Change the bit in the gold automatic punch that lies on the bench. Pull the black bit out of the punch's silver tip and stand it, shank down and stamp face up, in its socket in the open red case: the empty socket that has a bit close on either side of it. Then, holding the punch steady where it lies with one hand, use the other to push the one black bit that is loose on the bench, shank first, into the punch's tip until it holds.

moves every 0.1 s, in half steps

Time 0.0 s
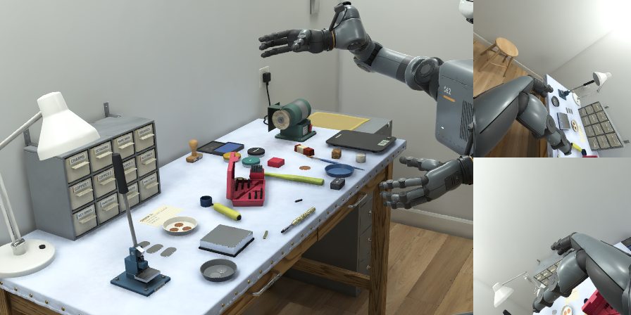C520 R527577681429512430430500571096t517487622i529606624m506607625r482607621e610606771 L585632570419511557553474580096t517513622i529394624m506393625r482393621e647540576

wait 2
Rr501490501
Rr504458495
Rr505436468
Rr504446448
Rr501474452
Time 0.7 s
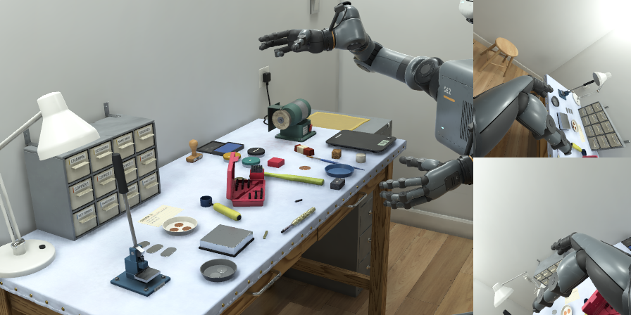C520 R527577681429512430430500571096t517487622i529606624m506607625r487544594e610606771 L585632570419511558553474580096t517513622i529394624m506393625r482393621e647540576

hold
Rr500500492
Rr500500497
Rr500500499 Lm500502500
Lm500519499r501511502
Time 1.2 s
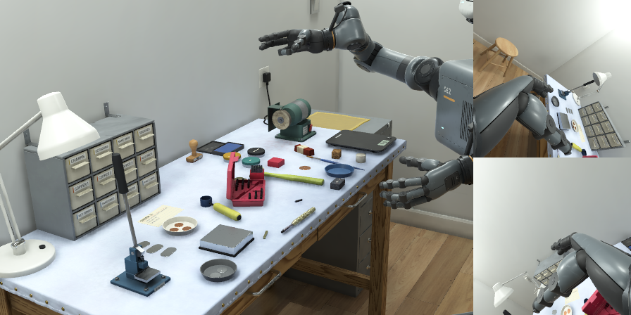C520 R527577681429512430430500571096t517487622i529606624m506607625r487540567e610606771 L585632570419511558553474580096t517513622i529394624m506394625r482393621e647540576

Lm500544486r504542495
Li500501500m500556464r505564468
Lm500544457r504554450
Lm500521467r501527455
hold
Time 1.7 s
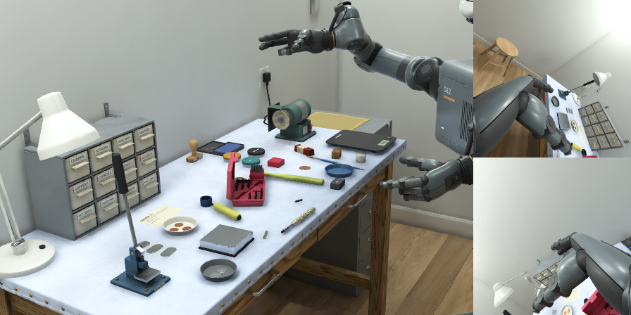C520 R527577681429512430430500571096t517487622i529606624m506607625r487540567e610606771 L585632570419511557553474580070t517513622i529395624m506456581r487461574e647540576

Lm500502493r500501492
Lm500500495r500500495
Lr500499496
L497498494
L494498485496502502500
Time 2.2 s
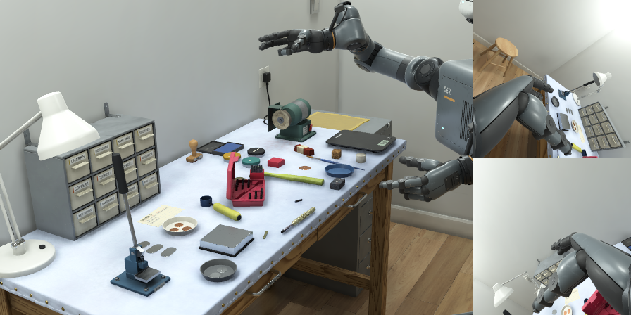C520 R527577681429512430430500571096t517487622i529606624m506607625r487540567e610606771 L584632569419511558554474580071t517513622i529395624m506456575r487460567e647539576

L491496475494504501500e488504503
L486494466494506503500e481506504
L481492459492508503500e478508501
L479490451488510503500e473510503
L476488445488512503500e470512503
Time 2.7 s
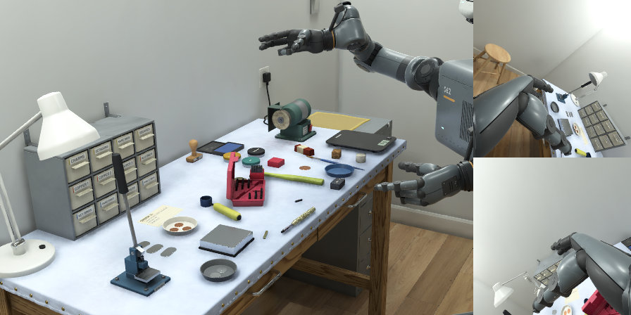C520 R527577681429512430430500571096t517487622i529606624m506607625r487540567e610606771 L580630559423515563560483578071t517513622i529395624m506456575r487460567e641541577

L472486442486514500500e468514502
L471482440484516498500e465516504
L468480442484520496500e461520504
L466480444483524494500e459526503
L464480445481526492500e458528501
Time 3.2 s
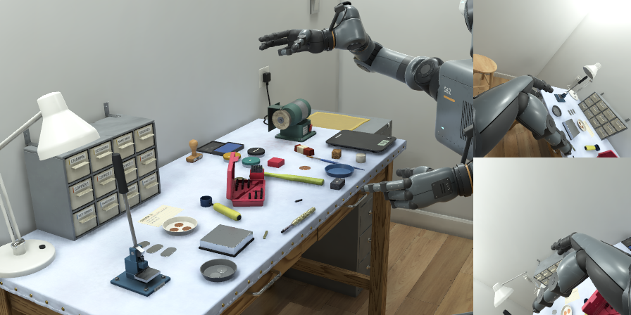C520 R527577681429512430430500571096t517487622i529606624m506607625r487540567e610606771 L572626543438528573574491566071t517513622i529395624m506456575r487460567e631547577

L463482451481528488500e456530501
L460482459482530484500e455534503
L458484465482530480500e455538503
L457488473481530476500e455542503
L456492481481532472500e455544503
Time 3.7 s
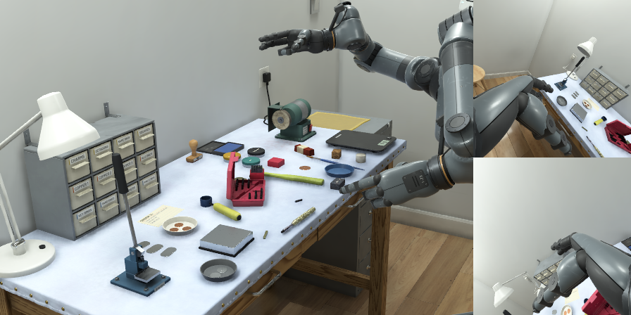C520 R527577681429512430430500571096t517487622i529606624m506607625r487540567e610606771 L562623533469550581589484544071t517513622i529395624m506456575r487460567e619557578

L455496489482532468500
L454500497480530465500
L453506505480528465500
L454510513478528465500
L458516519478526463500
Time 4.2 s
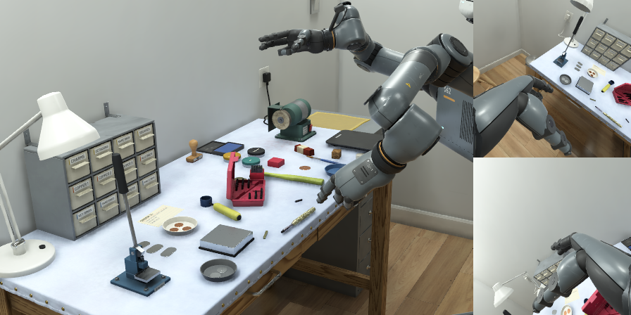C520 R527577681429512430430500571096t517487622i529606624m506607625r487540567e610606771 L551625533512568572588459523071t517513622i529395624m506456575r487460567e608571578

L459520525478524463500
L462522530478522465500
L466524532479520469500
L470528535479520471500
L474528535479518473500
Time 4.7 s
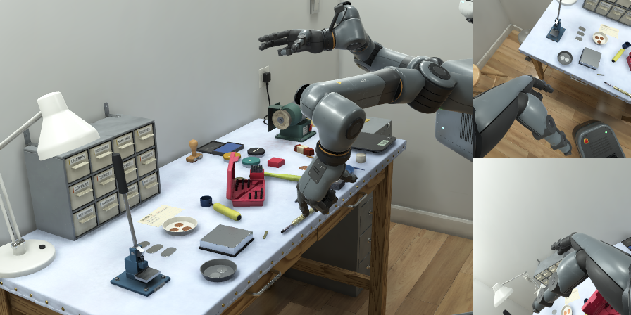C520 R527577681429512430430500571096t517487622i529606624m506607625r487540567e610606771 L543632541548571551576437517071t517513622i529395624m506456575r487460567e601585578

L478526534481514476500
L482526534482512480500
L484524532484512484500
L489520529485510486500
L491518523489508489500
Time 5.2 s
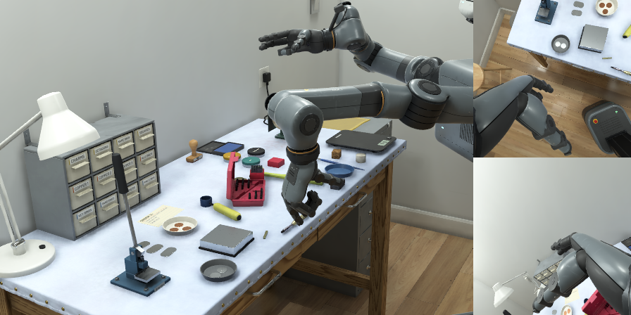C520 R527577681429512430430500571096t517487622i529606624m506607625r487540567e610606771 L539638549565568534566427520071t517513622i529395624m506456575r487460567e599595579

L494516519491506491500
L497510512495506493500
L497506508496504498500
hold
L500498502500500500500
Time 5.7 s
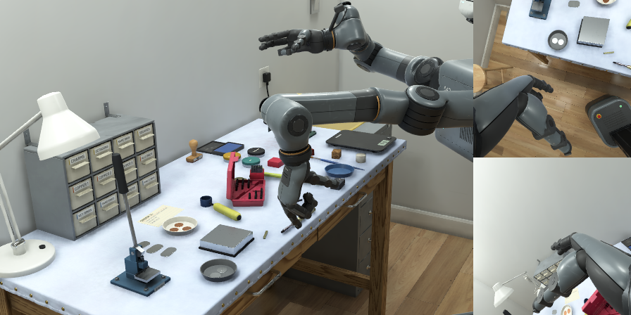C520 R527577681429512430430500571096t517487622i529606624m506607625r487540567e610606771 L538641551568567529564426521071t517513622i529395624m506456575r487460567e598598579

hold
hold
hold
hold
L500500498
L500502496500498500500
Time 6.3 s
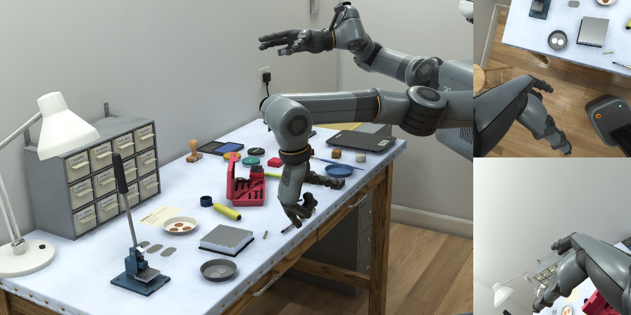C520 R527577681429512430430500571096t517487622i529606624m506607625r487540567e610606771 L538640551569567529564426521071t517513622i529395624m506456575r487460567e599599578

L503502494502496500500
L503502494502496502500
L501502492500496502500
L501502492500496502500
L501502488502494502500
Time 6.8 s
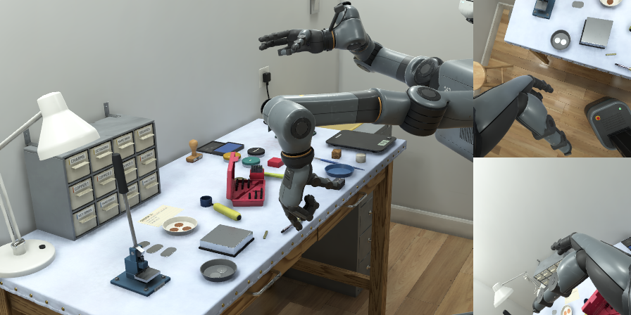C520 R527577681429512430430500571096t517487622i529606624m506607625r487540567e610606771 L538641549567567532564426523071t517513622i529395624m506456575r487460567e599598578

L502502486502494502500
L502502486502494504500
L500500486501492506500
L497498488501492506500
L496496485501494506500e501506488
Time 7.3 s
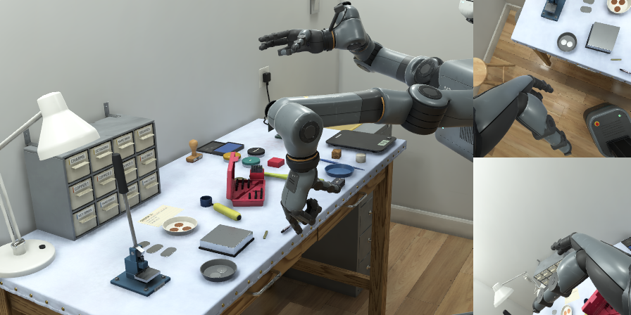C520 R527577681429512430430500571096t517487622i529606624m506607625r487540567e610606771 L538641546561569538565429526071t517513622i529395624m506456575r487460567e599597577

L494496483501494506500e506510487
L492496485501494508500e501508492
L489492487501494510500
L489488491499496510500
L487486492499498512500e498502504
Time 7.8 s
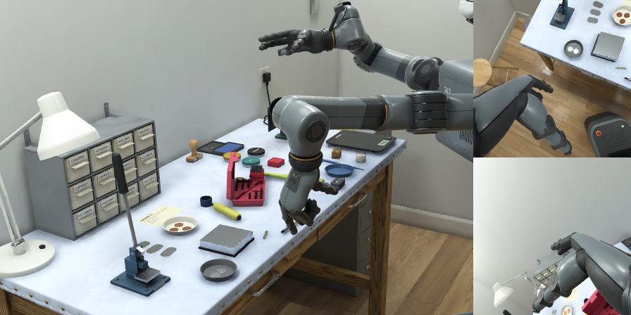C520 R527577681429512430430500571096t517487622i529606624m506607625r487540567e610606771 L536640542554574541569434529071t517513622i529395624m506456575r487460567e600598575

L485486494499500512500e498506504
L482488498499500510500e500504500
L480486502499502510500e502504500
L479488508499504510500e500506502
L478488514499506510500e497506506
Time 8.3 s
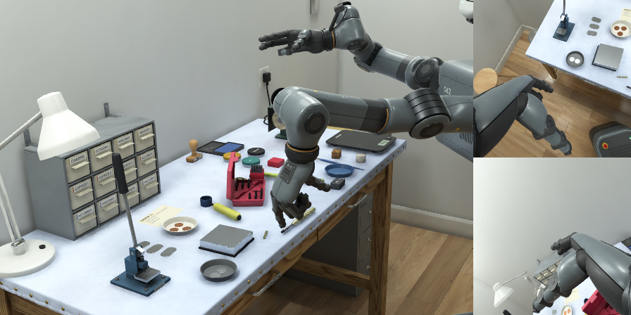C520 R527577681429512430430500571096t517487622i529606624m506607625r487540567e610606771 L530636542547580538576442529071t517513622i529395624m506456575r487460567e599599575

L478492520499508510500e495508507
L477494524499512508500e498510504
L479496528499512506500e496512504
L482502532502512504500e495514505
L484508536502514502500e497514506
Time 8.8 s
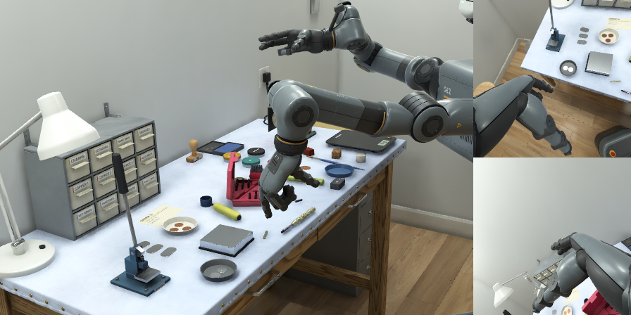C520 R527577681429512430430500571096t517487622i529606624m506607625r487540567e610606771 L524635549545583533582447521071t517513622i529395624m506456575r487460567e598602577

L485512539502514500500e496510502
L487518541502514498500e498512504
L491522541502516496500e500516504
L493524540502516496500e500514502
Re500502500 L497528540503514494500e498514504
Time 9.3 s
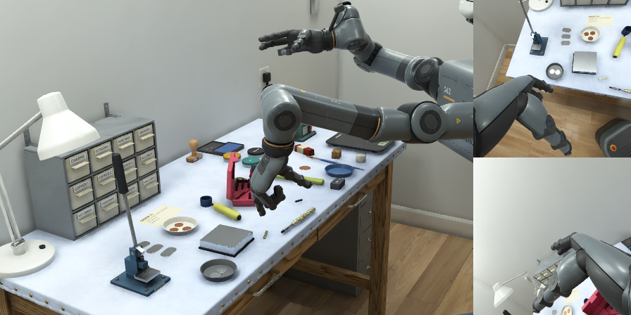C520 R527577681429512430430500571096t517487622i529606624m506607625r487540567e610606771 L521640559552582526583445508071t517513622i529395624m506456575r487460567e598605578

L500530538505512493500e496512504
L502530536505512493500e500512500
Re502496500 L504530533503510492500e500514500
L506530531503510492500e498514504
L509528527505508493500e500514504
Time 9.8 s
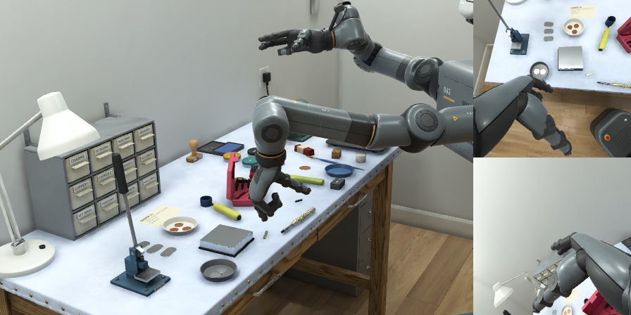C520 R527577681429512430430500571096t517487622i529606624m506607625r487540567e610606771 L522649569560577522579439497071t517513622i529395624m506456575r487460567e597609579

L509528523505506493500e498512500
L508524519503506494500e498510500
Re500502502 L506520515503506494500e502504500
L507516513503504494500
L505510507
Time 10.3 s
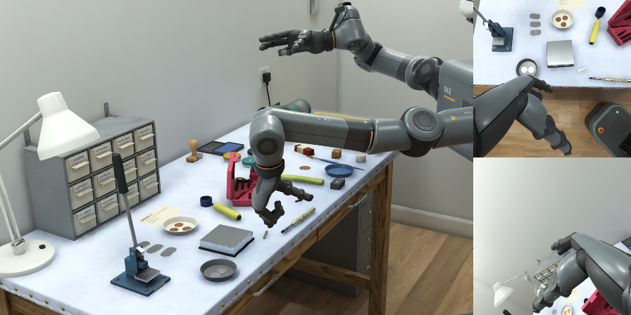C520 R528577681429512430430500571096t517487622i529606624m506607625r487540567e610606771 L525655574566572521574434491071t517513622i529395624m506456575r487460567e597611580

L501504506
hold
hold
L502500500500500498500
L500500500
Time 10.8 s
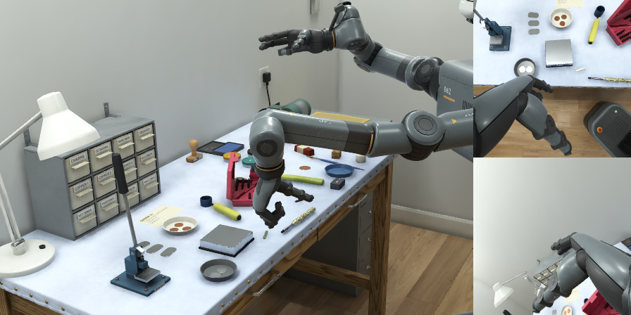C520 R527577681429512430430500571096t517487622i529606624m506607625r487540567e610606771 L525656575567571521574433491071t517513622i529395624m506456575r487460567e598612579

Rt500501500i500499500m500499500 Lt500499500i500503501
R502502498500500498500t500506502i499494501m500493500 L500500502500502502500t500494502i499512502
R503506494500500496500t500512502i499489501m500488500 L500502504500502504500t500488502i498516499
R504512486501500490500t500514502i499486501m500488500 L499504506499500506500t500486501i499514497
R506518483502500486500t500511500i499487500m500488500 L497506512499498508500t500490500i499511491
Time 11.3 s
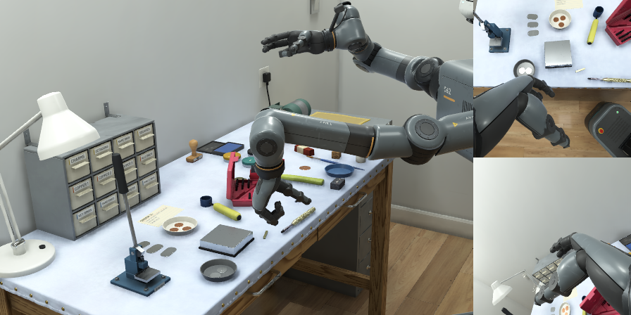C520 R528578680430515430430503571081t517498624i528595625m506596625r487540567e609606770 L525656576565573520576435491052t517502624i527411623m506456575r487460567e599616576

R506524481502500482500t500509499i499488500m500488500 L496508518501498510500t500492495i499511486
R507532477505500478500t500509499i499489500m500488500 L496508520501500512500t500490488i499511488
R509536473505498474500t500512500i499488500m500488500 L496508520501500512500t500488485i499510493
R509538471507498475500t500513500i499488500m500488500 L497510522503500512500t500489488i499510498
R509540473509496477500t500511500i500495500m500490500 L497512524502500514500t500490493i499511499
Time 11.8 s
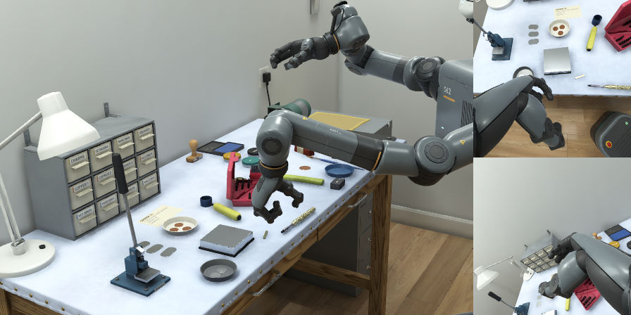C520 R530588673435532431431514571048t517514624i526576625m506579625r487540567e601607764 L523659581556580521582444491027t517485610i526428610m506456575r487460567e603627571

R509542473509496477500t500508500i500496500m500495500 L497512524503500512500t500490498i499506500
R507544475511496475500t500502500i500498500m500497500 L497510524503500512500t500489499i499505499
R507546475513494477500t500502500 L497510524503500512500t500491500i500503500
R507550473513494477500t500503499i500497499m500497499r500500499 L497512522503502512500t500501499i499504498r500500499
R507552473515494478500t500499500i500499500m500499500r500501500 L497512522505502511500t500505500i500501500r500499500e513520491
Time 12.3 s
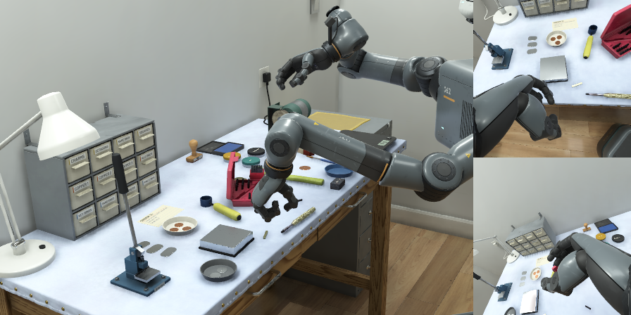C520 R533601666448552433432522570035t517521623i526572625m506572625r487540567e593609758 L522662587546586522589455489009t517473608i525437609m506456575r487460567e607635568

R507552473516492480500t500501500r500501500 L497514524505502511500t500501500
R507556471518490480500i500501500r500500501 L499514524505502511500t500497500
R507558473518490480500 L499512524505500511500
R507560473520490480500r500499500 L499512524507500511500i500501500r500501500
R507562473522490482500 L499514526507502511500t501493498i500507497m500500498r500500498
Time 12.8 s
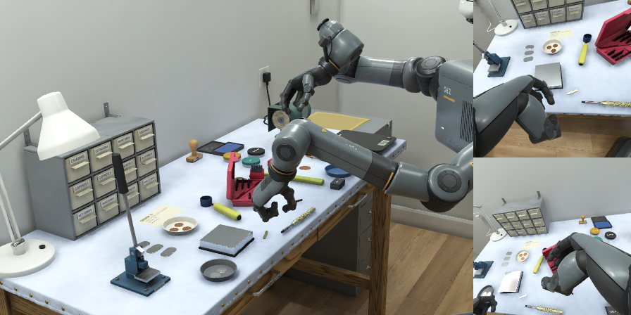C520 R535618658465572440430523568034t517522623i526572624m506572625r487540567e586611750 L521666594537589526593465487009t517473607i525437609m506456575r487459567e611641567

R507564471522490482500 L499516524507502511500t500498500i500500501m500500501r500501500
R505566470522490484500 L499516524507502509500i500498501m500500501
R505570470524490485500 L501516526507504509500r500500501
R507572471526490487500 L501516526507504509500
R507574471528490487500e477502455 L501516524509502509500
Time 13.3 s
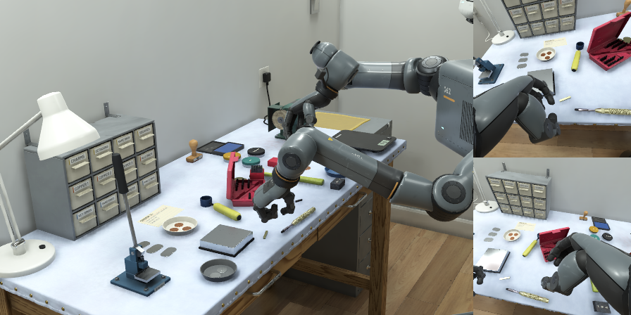C520 R538637651482588456427518566034t517522623i526572624m506572625r487540567e580614739 L520670601530591530595475482007t517470607i525437609m506456575r487460567e614647568

R507576471527490489500e479500455 L501516524509502509500
R508578469527490489500e479490453 L501516524509502507500
R510582469529490491500e480492447 L503516527511504507500
R509584471529490491500e481498437 L503518527511504507500
R507578473527490493500e485494442 L501516522509502505500
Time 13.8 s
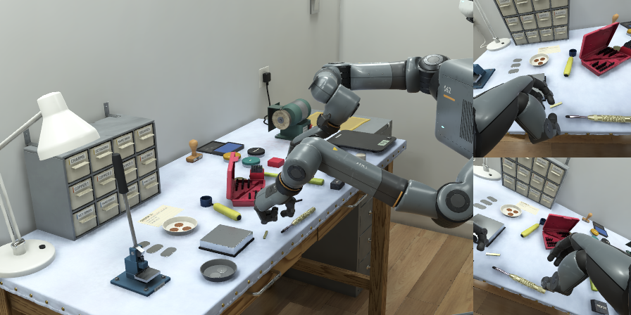C520 R540660643494598481422507562034t517522623i526572624m506572625r487540567e575613725 L520674608524589538596484477007t517471607i525436609m506456575r487460567e617653570

R505566476525492495500e488500444 L502514520507502505500e509516505
R506550483518494498500e491500455 L502508516505502505500
R505536489512496497500e495504471 L503508510504502502500
R501514492e498498484 L502500504
R502506498 L502502502502500500500
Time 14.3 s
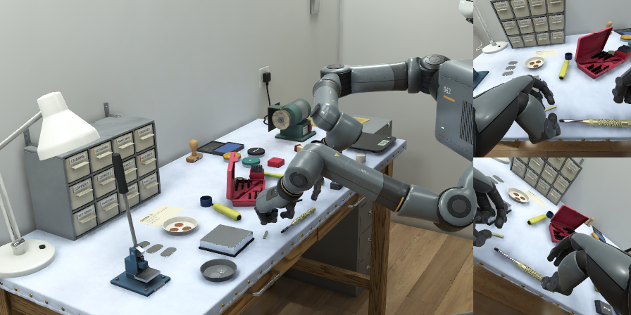C520 R541673639498600496419500559034t517522623i526572624m506572625r487540567e573612714 L521677612522588542596488475007t517471607i525436609m506456575r487460567e619656571

hold
hold
R498508498 L502508502
R496520498 L505520507
R496534498 L509534511
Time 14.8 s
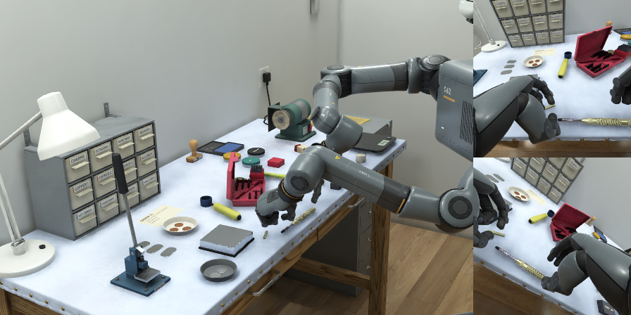C520 R541675639498600496419500559034t517522623i526572624m506572625r487540567e573613714 L521679613522588542596488475007t517471607i525436609m506456575r487460567e620657571

R495542495 L511540513
R496538496 L511536511
R496526496 L507524509
R498514498 L504512504
hold
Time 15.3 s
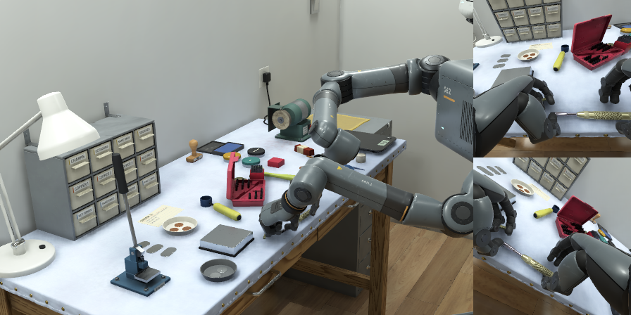C520 R540683638498600496419500559034t517522623i526572624m506572625r487540567e573617712 L523687615522588542596488475007t517471607i525436609m506456575r487460567e623660572

L500500500
hold
hold
R502504500
R502508500
R502512500
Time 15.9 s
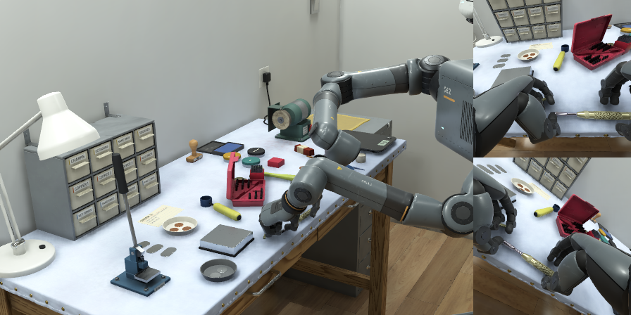C520 R540685638498600496419500559034t517522623i526572624m506572625r487540567e573617712 L523687615522588542596488475007t517471607i525436609m506456575r487460567e623661572

R500512500
R500510500
R500510502
R500512502m500501500
R500500500
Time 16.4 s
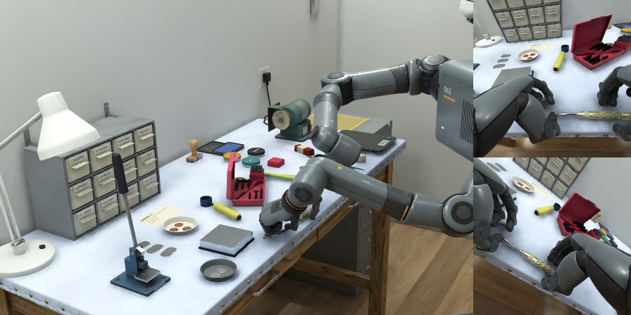C520 R540686638497600496419500559033t517522623i526572624m506571624r487540567e573618711 L523687615521588542596488475007t517471607i525436609m506456575r487460567e623660572

hold
Rm500501501
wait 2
R500500500
Rm500501501
R500504500
R500508500t500502500i500498500m500498500
Rt500505500i500496500m500495500
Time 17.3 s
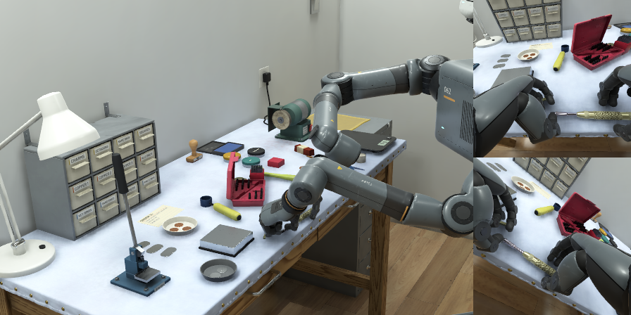C520 R540686638497600496419500559033t517522623i526572624m506571624r487540567e573618711 L523687616522588542596488475007t517471607i525436609m506456575r487460567e623660572

R500508500500500500500
Rt500505500i500496500
Rt500505500i500497501m500496501
Rt500506500i500496501m500496501
Ri500496500m500495500
